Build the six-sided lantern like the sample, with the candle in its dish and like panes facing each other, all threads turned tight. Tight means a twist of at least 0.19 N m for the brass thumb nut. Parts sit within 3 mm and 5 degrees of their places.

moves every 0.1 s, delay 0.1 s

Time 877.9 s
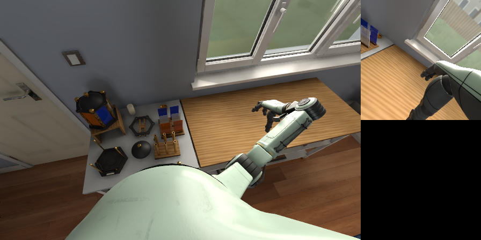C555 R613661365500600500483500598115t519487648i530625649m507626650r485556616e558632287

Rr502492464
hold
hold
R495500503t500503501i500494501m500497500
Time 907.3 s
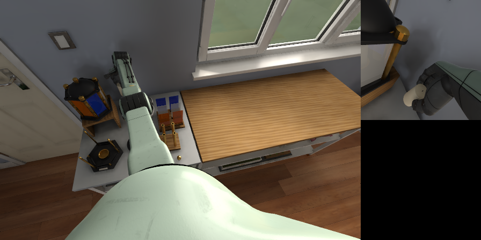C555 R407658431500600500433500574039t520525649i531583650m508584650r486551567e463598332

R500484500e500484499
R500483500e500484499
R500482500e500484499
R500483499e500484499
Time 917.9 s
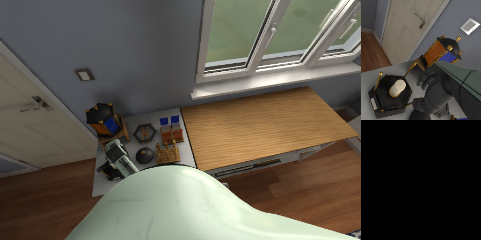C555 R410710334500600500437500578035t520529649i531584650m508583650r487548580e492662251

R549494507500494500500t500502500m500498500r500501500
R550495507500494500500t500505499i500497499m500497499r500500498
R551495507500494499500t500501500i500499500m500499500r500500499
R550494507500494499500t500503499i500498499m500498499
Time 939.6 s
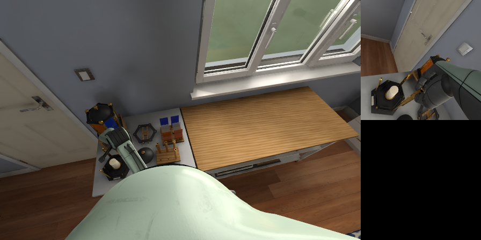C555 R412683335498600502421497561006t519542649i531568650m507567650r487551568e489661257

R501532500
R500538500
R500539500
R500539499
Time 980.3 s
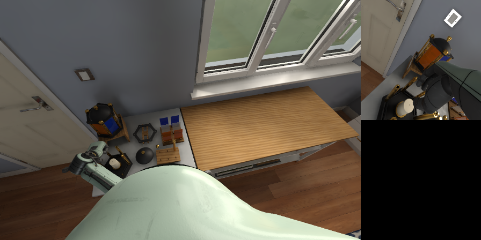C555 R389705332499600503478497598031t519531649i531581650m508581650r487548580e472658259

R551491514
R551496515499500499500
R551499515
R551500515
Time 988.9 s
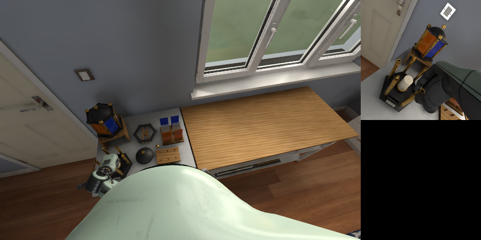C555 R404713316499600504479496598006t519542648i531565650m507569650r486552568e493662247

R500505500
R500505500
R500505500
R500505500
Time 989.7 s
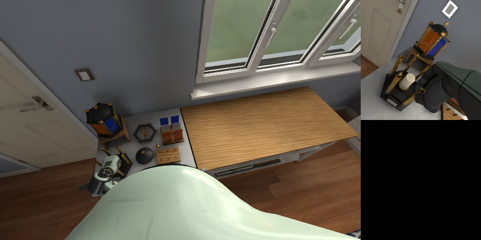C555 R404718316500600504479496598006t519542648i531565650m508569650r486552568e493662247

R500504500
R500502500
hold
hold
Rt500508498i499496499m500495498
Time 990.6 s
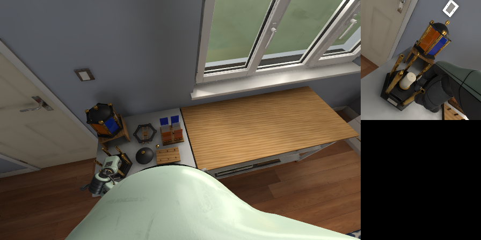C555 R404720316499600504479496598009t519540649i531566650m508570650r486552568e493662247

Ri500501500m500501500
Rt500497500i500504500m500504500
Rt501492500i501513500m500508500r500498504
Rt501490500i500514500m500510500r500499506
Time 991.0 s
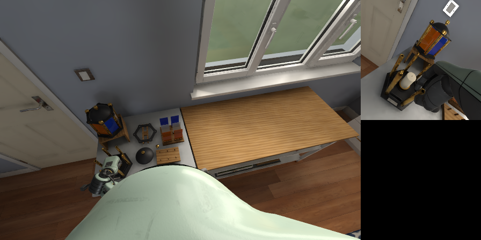C555 R404720316500600504479496598014t519538649i531569650m508573650r486552568e493662247

Rt500494500i500509500m500507500r500499506
Rt500499500m500503500r500499506
Rt500501500r500498505
R500498500t500505500i500498500m500497500r500498505
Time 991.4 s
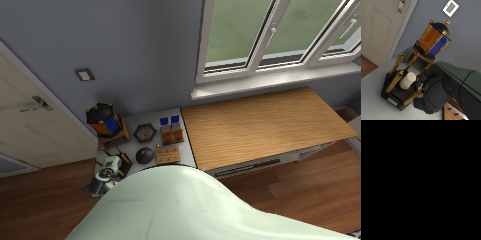C555 R404720316499600504479496598031t519531649i531580650m508581650r487550576e493662247

R500494500t500503500i500499500m500499500
R501488500t500506499i500498499m500498499r500500501
R504480503t500501500i500498500m500498500r500500501
R509476507t500502500i500499500m500499500
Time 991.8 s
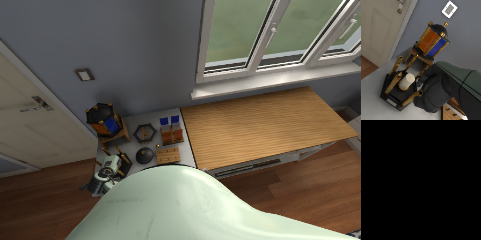C555 R405716316499600504479496598024t520536648i531578649m508579649r487548579e493662247

R516477514t500506499i499497500m500497499r500500498
R524479522t500499500i500499500m500499500r500500499
R531480528499500500500t500502500i500499500m500498500
R535482531t500496501m500500501r500500501
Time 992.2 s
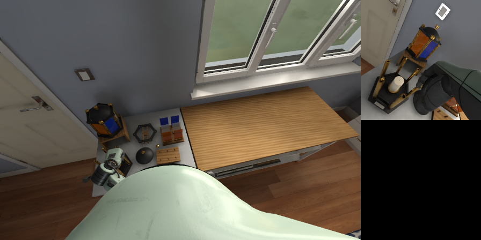C555 R413706323499600504479496598019t520538648i530576650m508577649r487548578e496663246

R538488533r500500501
R539493533500500499500
R539497534t500499500
R538500534
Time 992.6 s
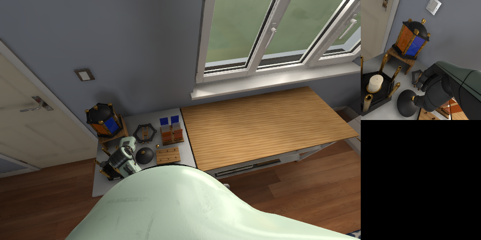C555 R430701338499600502478498598022t520536649i531576650m508577650r487548579e498663245

R538501534
R539501534500500499500
R539502534
R538503534500501500500
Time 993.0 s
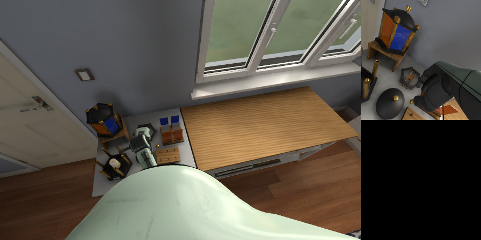C555 R450702354500600502478498598022t519535649i531576650m508577650r487548579e497663249

R538504534500501500500
R539504534
R538504533500500499500
R536504531
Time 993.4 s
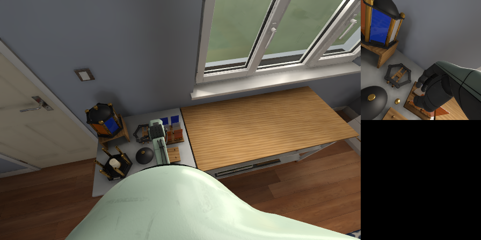C555 R467704369499600501478499598022t519535649i531576650m508577650r487548579e496662258

R530504526
R523506520
R514512512
R507515505
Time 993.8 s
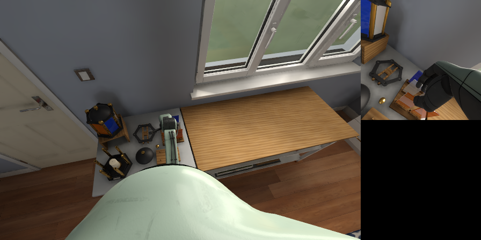C555 R477707378499600501478499598022t519535649i531577650m508577650r487548579e497661264

R502511502
R500506500
hold
R500501500
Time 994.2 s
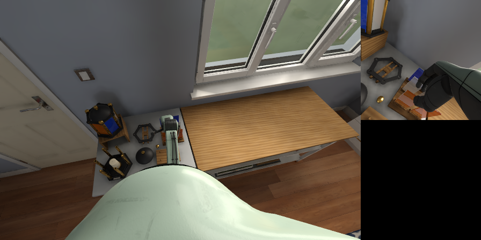C555 R478711379500600501478499598022t520535649i531576650m508577650r487548579e497661264

R500500500499500500500
hold
hold
R500505500
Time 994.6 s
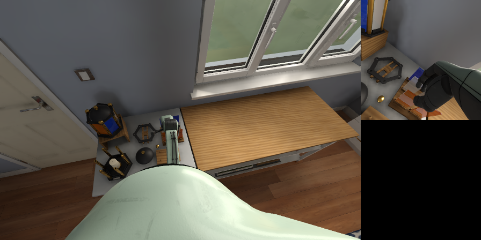C555 R478711379500600500478500598022t520535649i531576650m508577650r487548579e497660265

R500511499
R500516499
R499519500
R499516500
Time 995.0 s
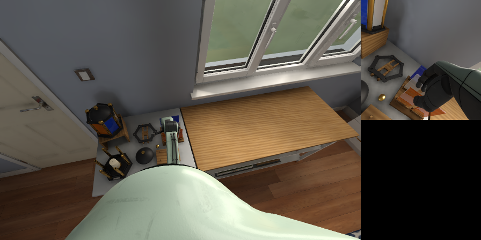C555 R478717378500600500478500598022t519535649i531576650m508577650r487548579e497661264

R500510500
R500505500
hold
hold
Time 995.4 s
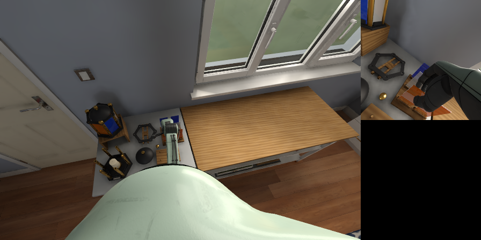C555 R478721379500600500478500598022t519535649i531576650m508577650r487548579e497661264

Rt500502500i500499500m500498500
Rt500505500i500496500m500495500
hold
Rt500505500i500496500m500495500
Rt500504500i500496500m500495500
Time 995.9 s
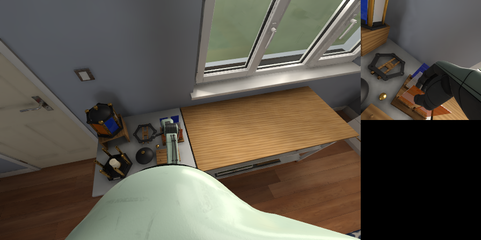C555 R478720379500600500478500598014t520540649i531573650m508572650r487548579e497661264

Rt500504500i500496500m500495500
Rt500504500i500496500m500495500
Rt500504500i500496500m500495500
Rt500504500i500496500m500495500
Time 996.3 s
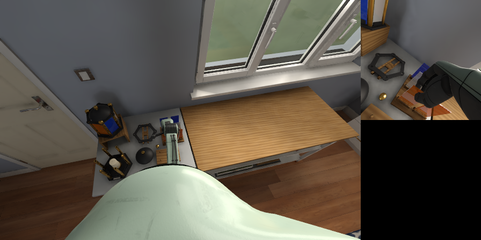C555 R478720379500600500478500598004t520544649i531568650m508566650r487548579e497661264

Rt499500500i500495500m500500499
Ri500495500
Rt500506498i499499499m500496498
Rt501512496i499498498m500494498r500500497
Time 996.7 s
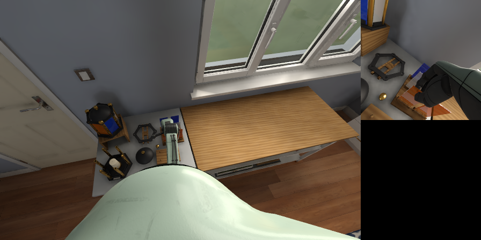C555 R478720379500600500478500598002t519544649i531564650m508566649r487548579e497661264

Rt502516495i499497498m500493498r500500496
R500499500i499495498
R500495500t501513496m499493497r500500497
R500488500r500500497
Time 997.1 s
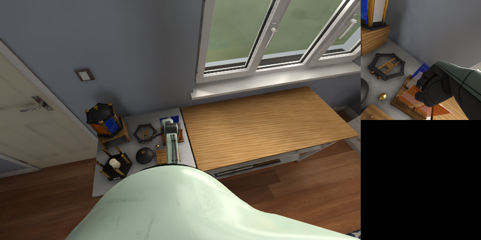C555 R478720378500600500478500598000t520546649i531565650m508564650r487548575e497661264

R496480498500499500500r500500497
R490474496500497500500r500501497
R479472492500494500500r500501497
R470471489500491500500
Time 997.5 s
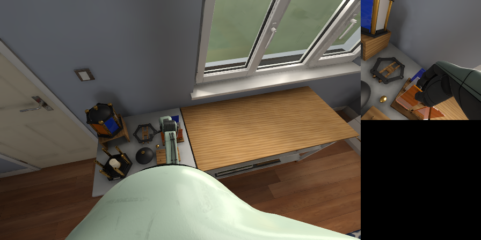C555 R475711377500600501475499597000t520546649i531565650m508564650r487549572e497661264

R464470487500490500500r500501497
R461468486500489501500
R461468485500488501500
R462467485500488501500r500502498
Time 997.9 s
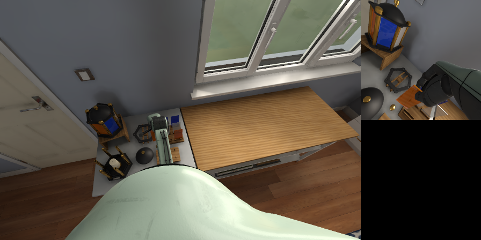C555 R459697372500600502460498592000t520546649i531565650m508564650r487550569e495661263

R461467486500488501500
R460467486500488501500
R460468486500488501500
R460469486500489501500
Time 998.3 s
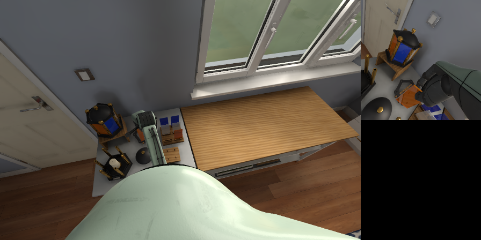C555 R442683365499600502444497583000t520546649i531565650m508564650r487552567e491660266

R458474485500488501500
R455480483500488501500
R453489482499488501500
R451495482499488501500
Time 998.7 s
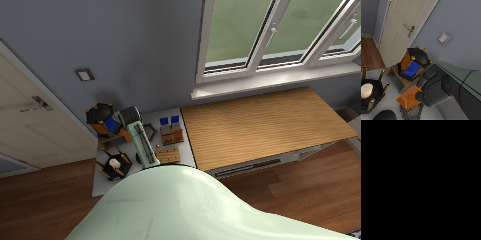C555 R422673358498600503431496572000t520546649i531565650m508564650r487552567e485658271

R451499482500488501500
R451500482500489501500
R451500482500489501500
R451499482500488502500
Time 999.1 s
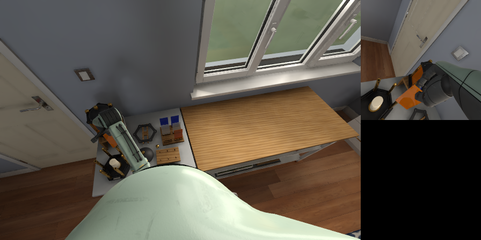C555 R398672349497600502418497557000t520546649i531565650m508564650r487552567e475655275

R451499482500488502500m500492496
R452500483501489501500
R457504484501490501500
R464509487500490502500
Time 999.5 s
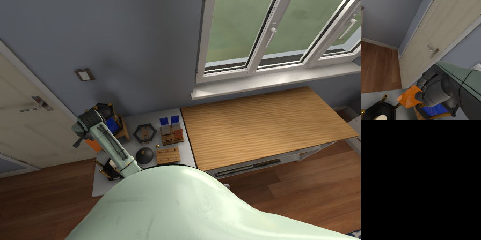C555 R379672343496600502410496543000t520546649i531565650m509564650r487552567e467652277

R475519491500493502500
R485529495
R494541498
R500548500
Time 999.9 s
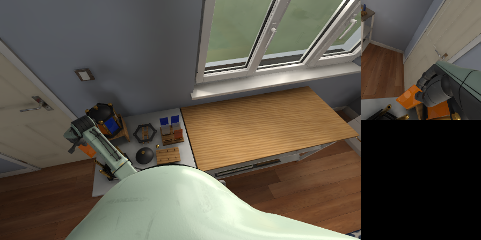C555 R368682339495600502407495536000t520546649i531565650m509564650r487552567e463650277

R502550500
R502547501
R502538501
R502528501
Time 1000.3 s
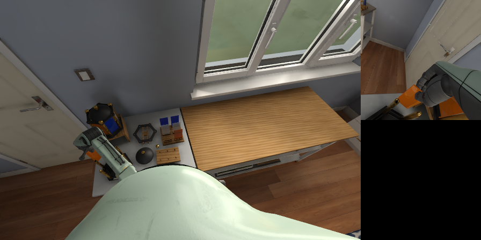C555 R368703339495600501407495536000t520546649i531565650m509564650r487552567e465652274

R502518501
R501512500
R501509500500500500500
R500508500
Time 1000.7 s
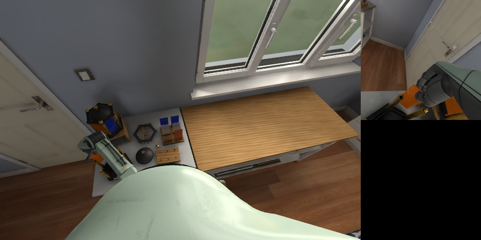C555 R369711339495600502407494536000t520546649i531565650m509564650r487552567e466652274

R500506501
R500504500
hold
R501501500
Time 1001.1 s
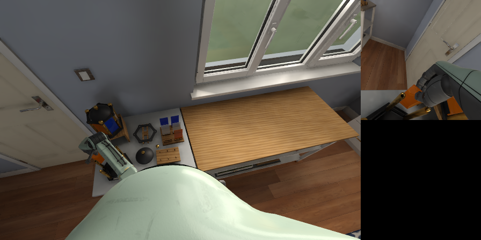C555 R369713339495600501407494536000t520546649i531565650m509563650r487552567e465652274

hold
hold
hold
R501500499
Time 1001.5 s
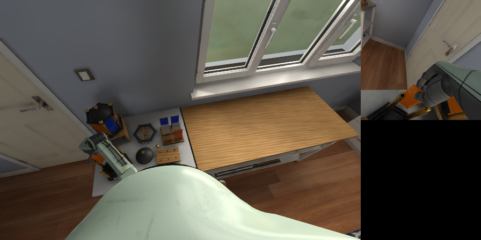C555 R369714339495600501407494536000t520546649i531565650m509563650r487552567e465652274

R502500499500499500500
R504500499501498499500i499496498m498491495
R505499499501497499500
R505500498500497499500
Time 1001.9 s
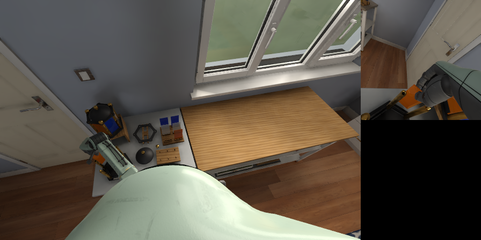C555 R370714339495600502406495534000t520546649i531566650m508563649r487552567e466652274

R505500498500497499500
R505500498501497499500t501512496m500493496
R505500498501497499500
R506501499500497499500
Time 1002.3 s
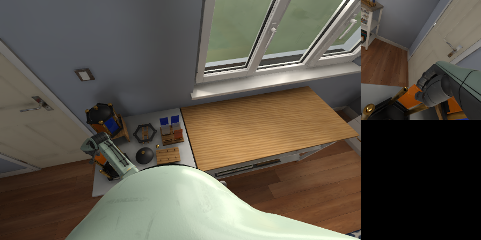C555 R373714338497600503404496529000t520546649i530566649m508563649r487552567e467653273

R505502499500497500500
R505503499500497500500
R503504499
R501504499
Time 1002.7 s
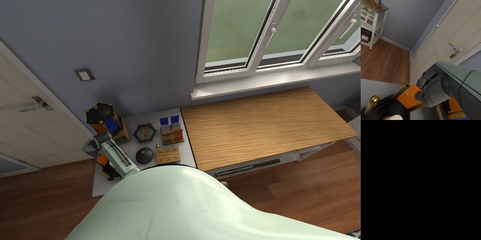C555 R374715337497600503403496525000t520546649i530566649m508563649r487552567e468653273

R501505500
R501505500
R500505500
R500506500
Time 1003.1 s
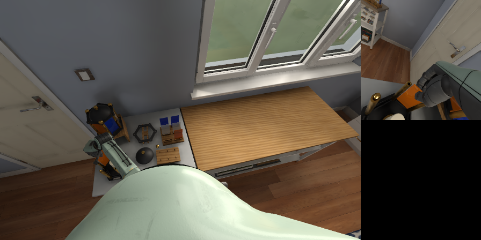C555 R374717338497600503403496525000t520546649i530566649m508563649r487552567e468653274

R500500500
hold
hold
hold
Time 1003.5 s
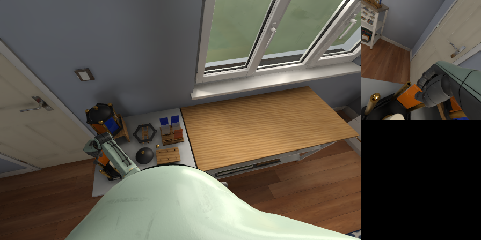C555 R374717338497600503403496525000t520546649i530566649m508563649r487552567e468653274

hold
hold
R500500499
R500497499
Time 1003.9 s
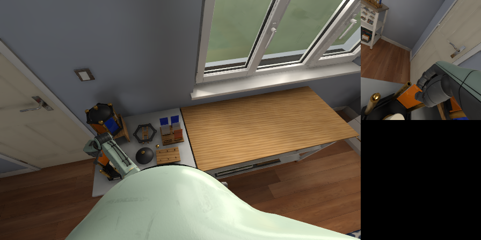C555 R374717338497600503403496525000t520546649i530566649m508563649r487552567e468653274

R500495500
R500493500
R500493500
R500496500
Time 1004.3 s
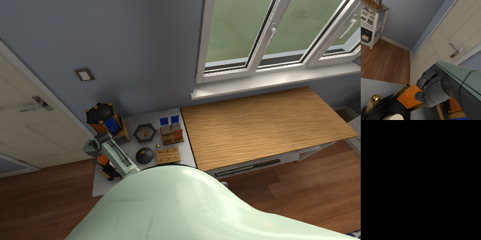C555 R375715337497600503403496525000t520546649i530566649m508563649r487552567e469653273

hold
hold
R500499500500499499500
R500498500500497499500
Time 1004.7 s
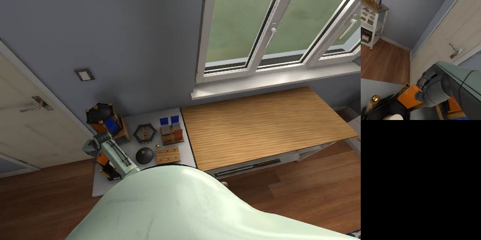C555 R375714337497600503403497525000t520546649i530566649m508563649r487552567e469653273

R500499500499496500500
R500500500498496500500
R500502500499497499500
R500504501
